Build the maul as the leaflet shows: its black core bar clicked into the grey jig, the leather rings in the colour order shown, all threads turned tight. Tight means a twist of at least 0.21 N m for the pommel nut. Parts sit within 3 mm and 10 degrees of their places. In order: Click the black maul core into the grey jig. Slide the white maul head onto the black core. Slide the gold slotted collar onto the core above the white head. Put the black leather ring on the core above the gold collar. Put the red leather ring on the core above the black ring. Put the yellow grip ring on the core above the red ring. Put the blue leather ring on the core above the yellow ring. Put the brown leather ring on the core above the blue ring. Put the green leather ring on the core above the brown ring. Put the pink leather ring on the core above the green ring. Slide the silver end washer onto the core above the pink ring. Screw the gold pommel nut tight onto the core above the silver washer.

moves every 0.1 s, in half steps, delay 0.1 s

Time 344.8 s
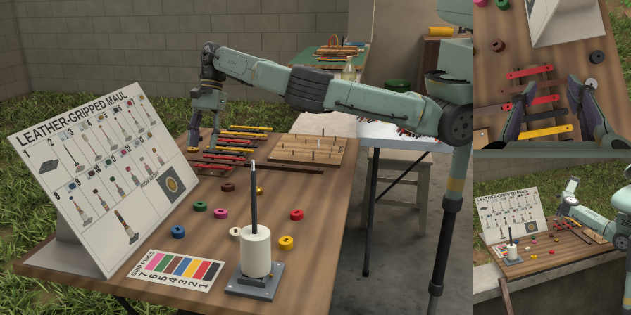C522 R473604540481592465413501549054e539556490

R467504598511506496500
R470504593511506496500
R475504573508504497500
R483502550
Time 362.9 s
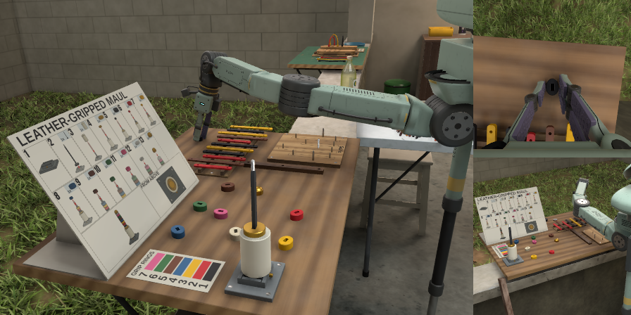C522 R466616590472596507525500597022e537567515

hold
hold
hold
hold
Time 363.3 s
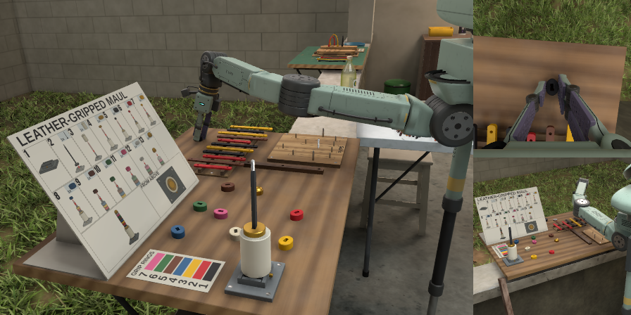C522 R466616590472596507525500597021e537567515

hold
R500480498
R501458490
R507440467500492500500
R513438441500486500500
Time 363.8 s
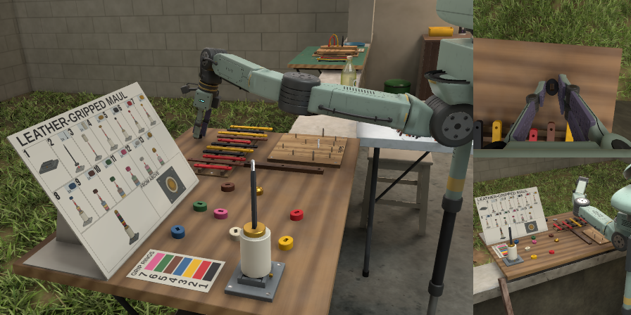C522 R466612589472596507525500597021e538565514

R516446415500480500500
R520460404500478498500
R521468396500476498500
R522470394498474498500
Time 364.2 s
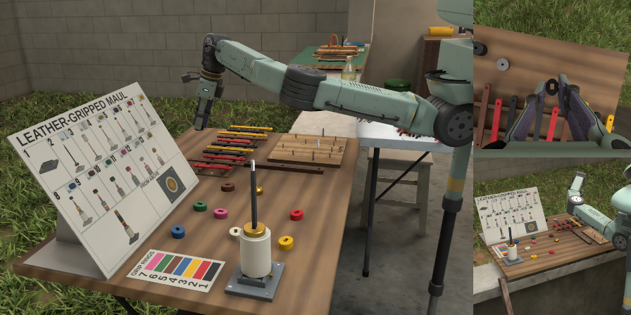C522 R469601574471596504512500599021e538558498

R524468394498474498500e514484415
R523468396500476498500
R521470396500476498500
R521470396498474498500
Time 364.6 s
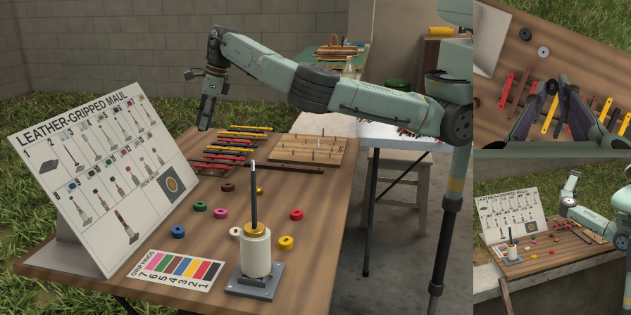C522 R474594551471596499494500600021e541554479

R521470398498474498500
R521468398500476498500
R522468394500476498500
R524468394498474500500
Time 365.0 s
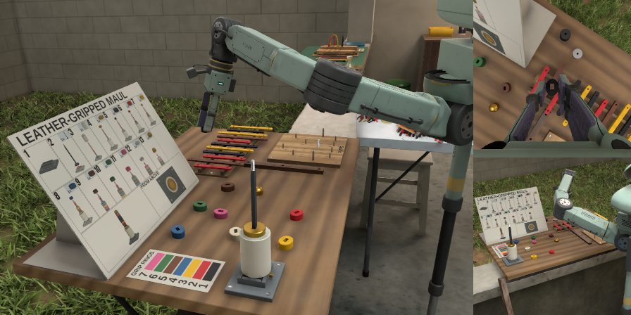C522 R478587529472596494476500597021e548549463

R523468396498474500500
R521468396500476498500
R521468398500476498500
R521470396498474500500e544494450
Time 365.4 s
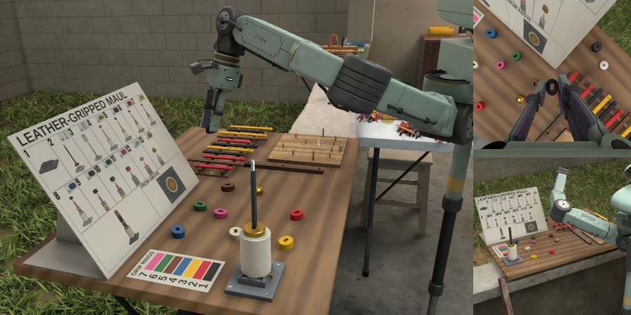C522 R483580507474596489459499591021e558545449

R521468396498474500500e545492454
R521470396500476498500
R521468398500476498500
R523468396498476500500
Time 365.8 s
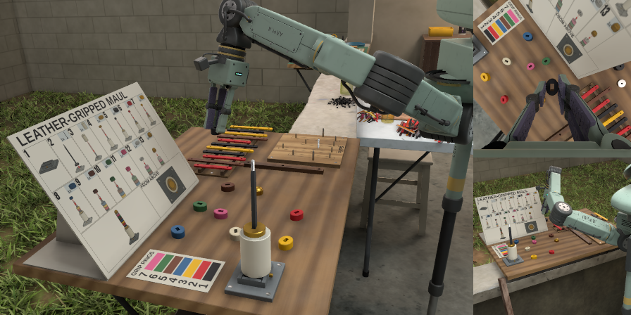C522 R488574485476596484443500582021e568543439

R523468396498476500500
R521470396500476500500
R521468396500474500500
R521468398498474500500
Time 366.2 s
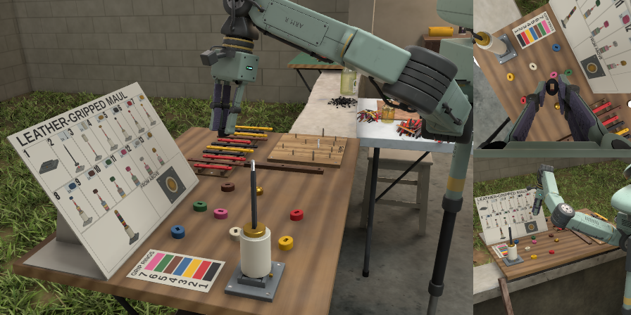C522 R493567463480596480429500571021e578541432

R523468398498476500500
R523470398500476500500
R521470398500476500500
R520472402498476500500e517494494
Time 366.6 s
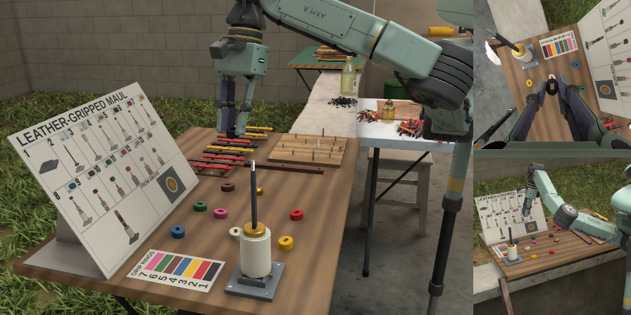C522 R498560441484596477417499556021e586538429

R520478408498478500500
R519488414498480500500
R518494420498480500500
R514500429498482500500
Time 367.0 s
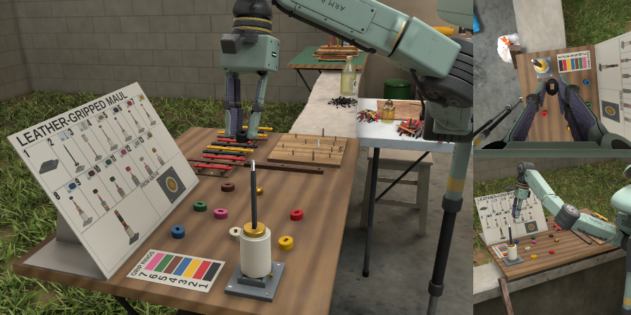C522 R502555421488596475409500542021e590537427

R510506445500486500500
R508512461500492500500
R505510479498496500500
hold
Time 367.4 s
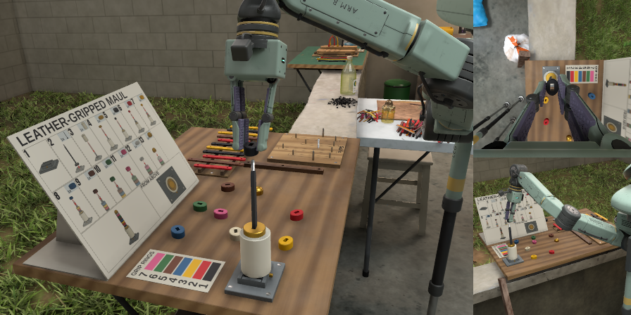C522 R504556408491596474405500533021e591538426

hold
hold
R500508500
R500516500
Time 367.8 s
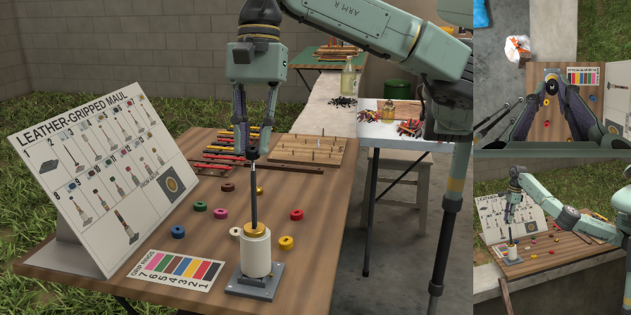C522 R505557408491596473405500532021e591538426

R500522500
R500522500
R500522500
R500518500
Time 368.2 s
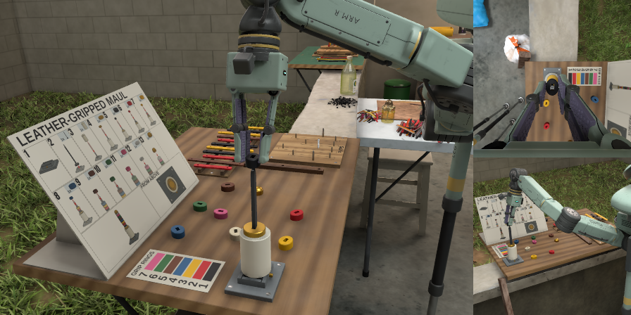C522 R505561408491596473405500532021e592540424

R500512500
hold
hold
hold
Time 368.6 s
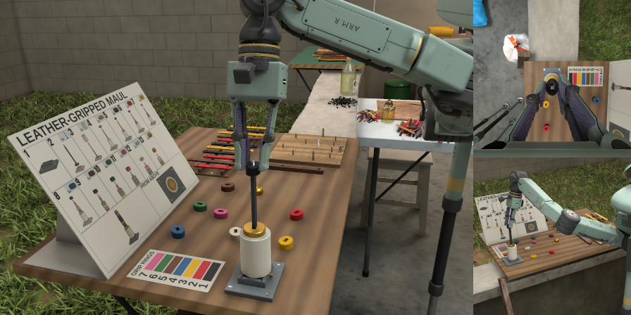C522 R505564408491596473405500532021e593541423

R500520500
R500542500
R500564500
R500574500502500500500
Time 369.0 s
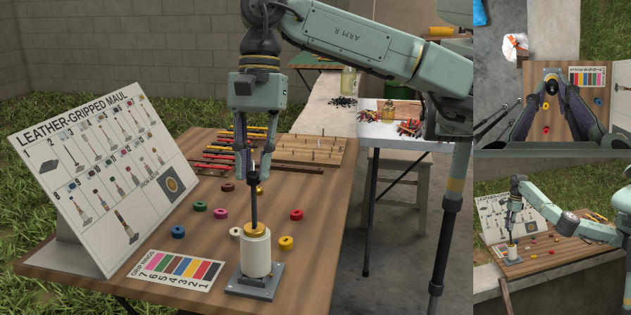C522 R505570408491596473405500532021e594543422

R500578500
R500572500
R500556500
R500536500500500500513
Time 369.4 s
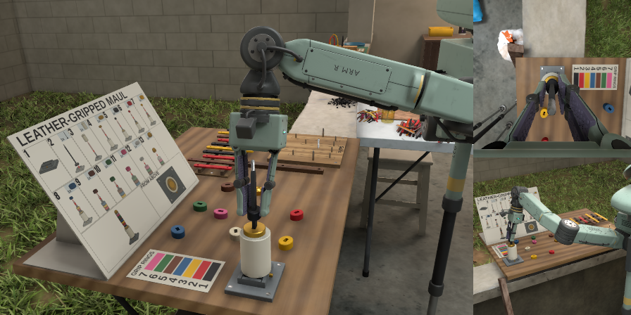C522 R505585408491596473405500532021e597551418

R500518500
hold
hold
hold
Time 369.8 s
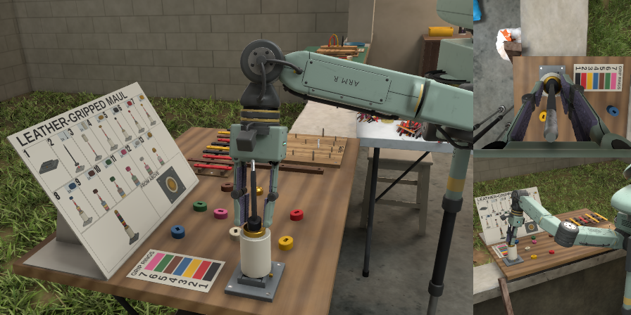C522 R505589408491596473405500532034e597553417

hold
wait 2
R506498517500500500503
R513498536500500500508e509506495
R520498559500502500500e511504496
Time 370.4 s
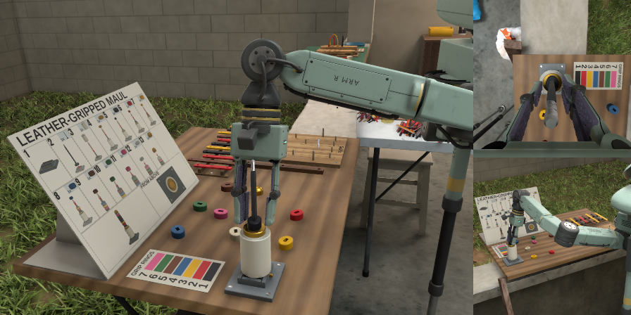C522 R506588410491596473405500532038e598553417

R527502575502504500500
R534512584507514497500
R540524587513526494500e531494492
R542536585515536492500e531496492
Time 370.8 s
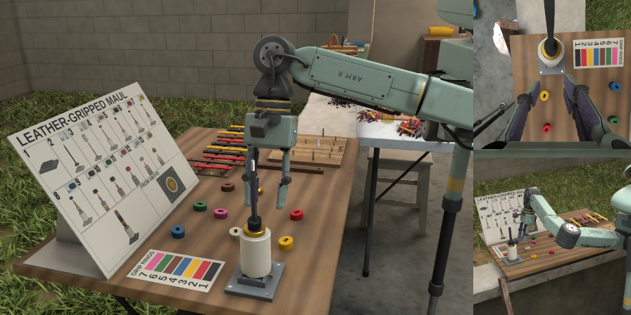C522 R512590426490597476408500539042e601554415

R544540583518540490500
R544542583518542488500
R544544583518544486500
R543540579516542486500e505514495
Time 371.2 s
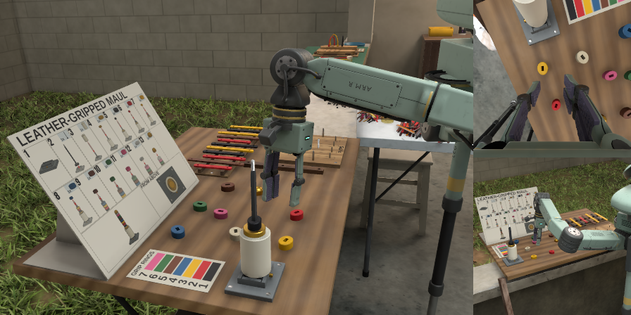C522 R521598444492599490423500564042e606556413

R539536568512536488500e504494501
R530528555510530489500e498496502
R521520539507520491500
R509510520505510495500
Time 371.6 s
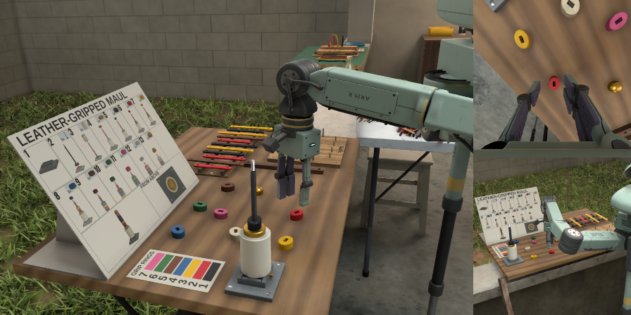C522 R528605457498600499441500581042e607557413

hold
hold
hold
hold
R502512500
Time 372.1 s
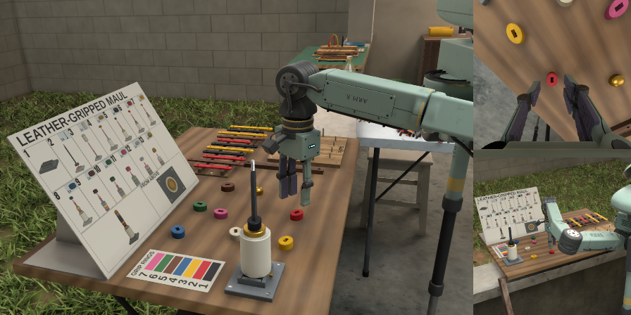C522 R529606459500600500443500582042e606558413

R502526502
R502536502
R502540502
R502534500
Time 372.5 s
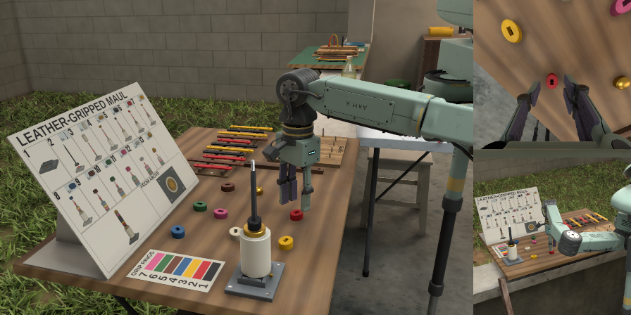C522 R529611459500600500443500582042e606560412

R500528500
R500516500
hold
hold
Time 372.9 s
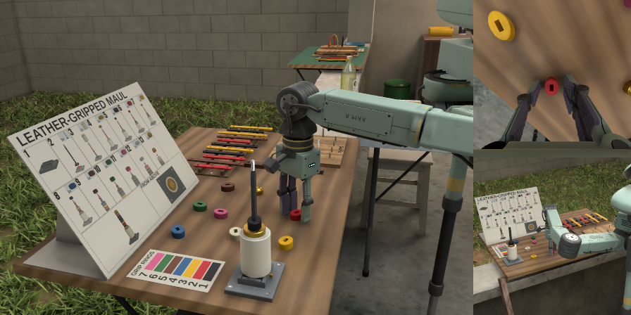C522 R530617459500600500443500582042e606563412

R500498500500498500472
hold
R500500500500500500500
hold
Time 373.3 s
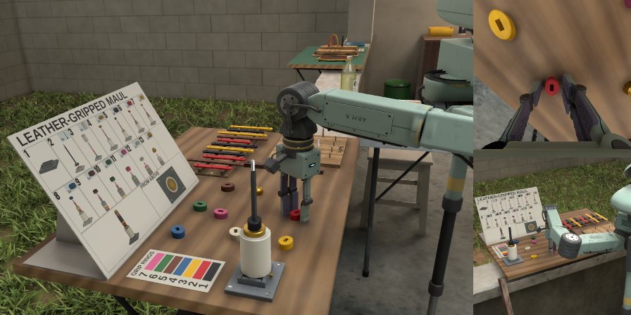C522 R530616459500600500443500582033e606563412

hold
hold
hold
hold
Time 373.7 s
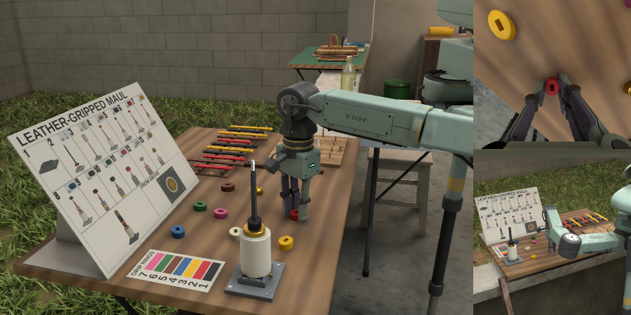C522 R530617459500600500443500582023e606563412

hold
hold
R500482500
R499460496500498500500
R492434485500494500500
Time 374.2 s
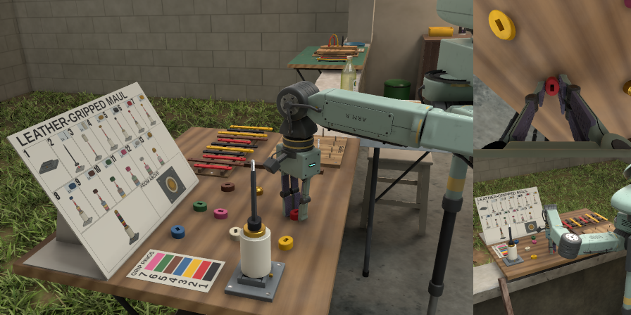C522 R530615459500600500443500582023e606562412

R488418474500492500500
R480412459500486500500
R475418448500482500500
R472418443500480500500
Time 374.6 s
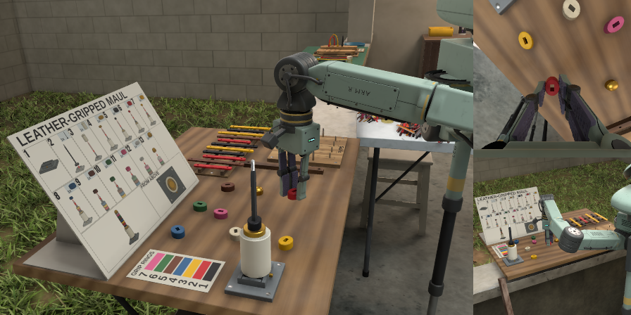C522 R527599454500600500438499578023e607554414

R472420443498480500500
R472418441498478500500
R470418441498478500500e477468521
R472420441498480500500
